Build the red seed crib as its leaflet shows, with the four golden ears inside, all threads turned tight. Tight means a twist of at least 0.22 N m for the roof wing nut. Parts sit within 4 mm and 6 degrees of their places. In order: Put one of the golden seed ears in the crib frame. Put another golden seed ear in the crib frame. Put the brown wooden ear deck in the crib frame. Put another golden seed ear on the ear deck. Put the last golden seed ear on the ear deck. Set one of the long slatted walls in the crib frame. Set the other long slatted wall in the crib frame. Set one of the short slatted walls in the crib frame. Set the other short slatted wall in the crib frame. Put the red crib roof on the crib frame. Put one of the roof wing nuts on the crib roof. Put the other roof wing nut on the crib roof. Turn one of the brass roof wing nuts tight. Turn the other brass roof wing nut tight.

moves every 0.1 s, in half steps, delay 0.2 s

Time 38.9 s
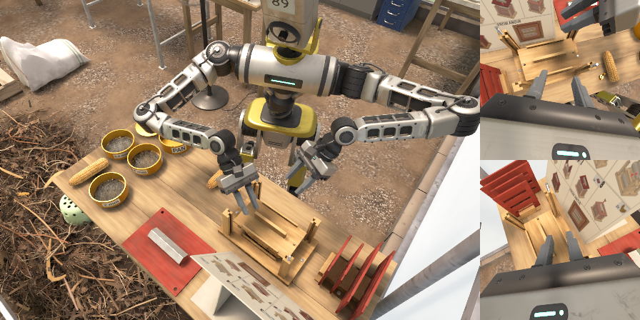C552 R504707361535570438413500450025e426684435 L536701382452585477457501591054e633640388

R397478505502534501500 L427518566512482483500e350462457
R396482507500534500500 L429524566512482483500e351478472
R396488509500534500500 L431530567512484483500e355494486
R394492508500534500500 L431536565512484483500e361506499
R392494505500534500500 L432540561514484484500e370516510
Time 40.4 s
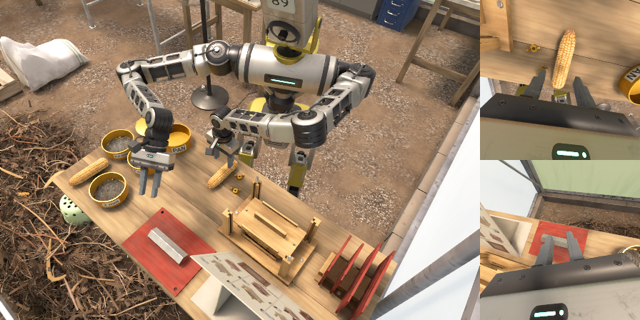C552 R435698366483571431403500525025e411671467 L486734425500600500423500564054e544654391

hold
L500514500e501518498
L500532500e502542494
R500500500 L501546498e503558499
L499550497e501558503
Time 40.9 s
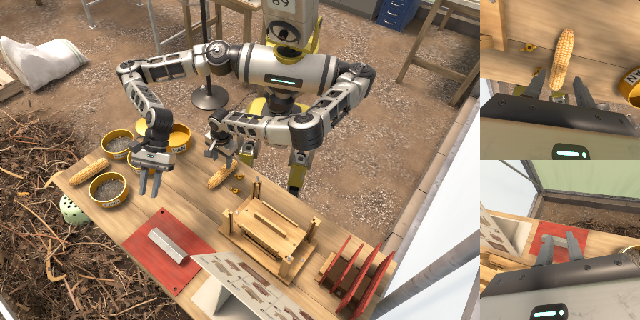C552 R436698366483571431403500525025e411671467 L485738425500600500423500563054e544659390

L500550500e506556502
L501546503e505554504
L500534500e504544506
L500522500e505528504
L500512500
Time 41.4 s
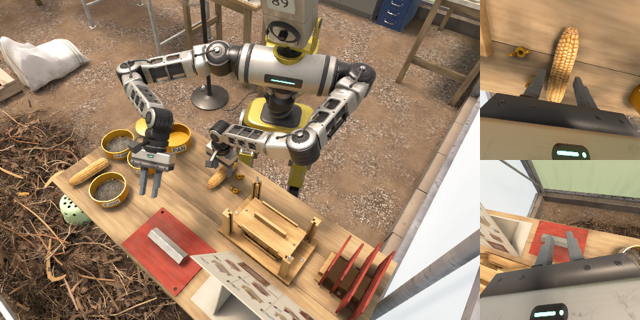C552 R436698366483571431403500525025e411671467 L485751425500600500422500563054e545674391

hold
hold
L500498500500500500480
hold
L500500500
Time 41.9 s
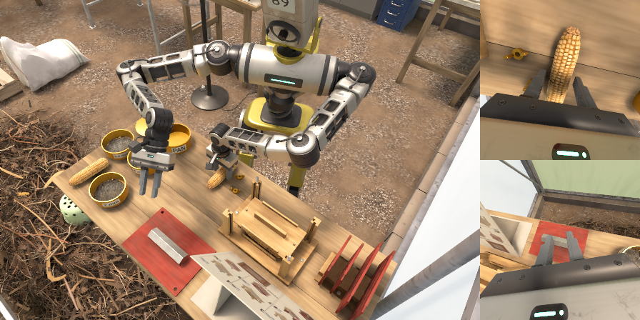C552 R436698366483571431403500525025e411670467 L485752425500600500422500563045e545676392

hold
hold
L500500500500500500491
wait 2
R483508513504504499500 L500478500
R463518528511510498500 L500452500500502500500
R441528543519514494500 L502434501502510501500
R426536555524516491500 L503424497502518501500
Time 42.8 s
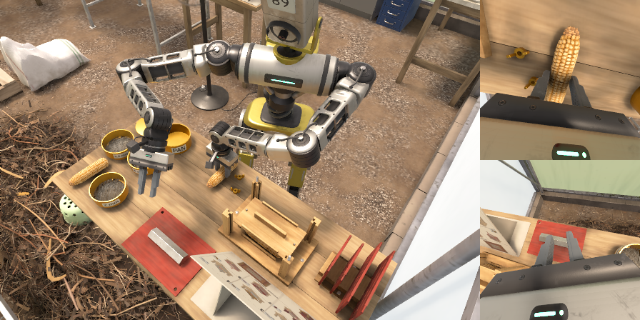C552 R432700369481573435404500528025e410670469 L485747425500600500423500564039e545673391

R419538563524518491500 L510418491503528503500
R417538564525520489529 L518416485503536503500
R419540563527520488500 L527418477504538501500
R419540563525518488500 L531422471504536501500
R419538565524518487500 L534428463506536502500
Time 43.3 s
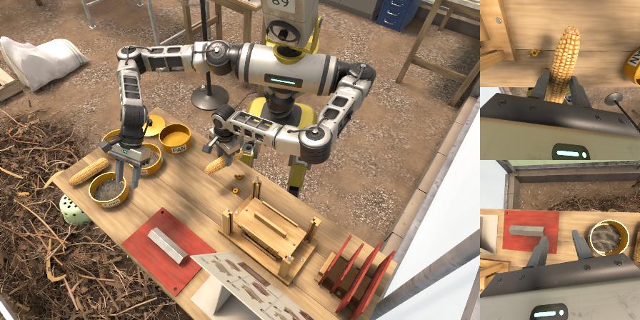C552 R410711386480588458410500544054e410665481 L489725422498600503444497582039e552661384

R419538565524520487500 L536434457506538502500
R419538563524520487500 L539442448504538501500
R422538562524518485500 L542450440504538501500
R421536564522518484500 L542460434506538500500
R422536562522520484500 L541470429506538500500
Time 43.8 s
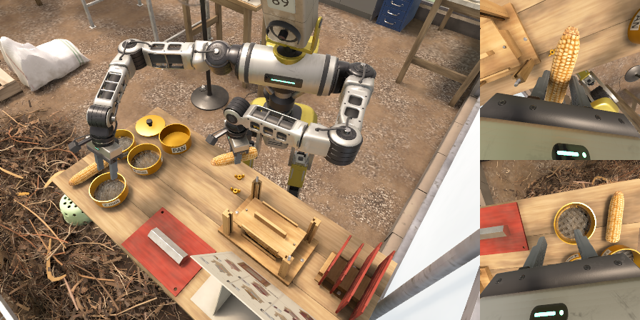C552 R387721404487598482420501560054e410663484 L499707409497600508476492597039e568654377

R422536562520518484500 L540484425504538499500
R422536560518516485500 L540496421504538499500
R424534556511510491500 L536506419504538499500
R431530548 L532514420504538499500
R447522537 L530524419504538499500
